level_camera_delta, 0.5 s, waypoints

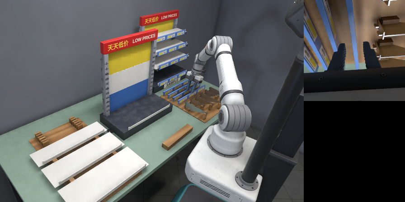R 339 860 1416, -16 97 -17, 71 0 -70, 32. Base. Camera 937, 5 57 82, 100 -8 0

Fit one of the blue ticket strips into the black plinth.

R523536524508499493500 B500500500
